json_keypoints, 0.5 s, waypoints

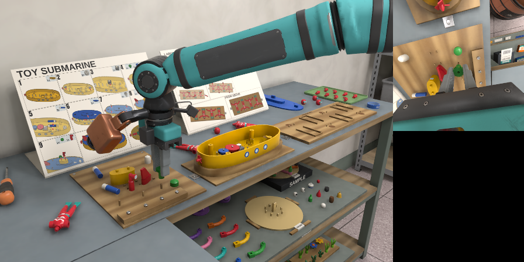R 736 161 56, 0 0 -100, -95 31 0, 21. Base. Camera 255 755 460, 50 -78 -38, -84 -54 -1
{"arm": {"points": [735.8, 161.3, 175.8, 755.3, 155.1, 55.8, 716.0, 167.8, 55.8]}, "base": [0.0, 0.0, 0.000]}

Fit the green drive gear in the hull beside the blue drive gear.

{"arm": {"points": [707.5, 72.7, 218.4, 716.8, 69.9, 98.4, 697.8, 76.1, 98.4]}, "base": [0.1, -0.4, 0.000]}
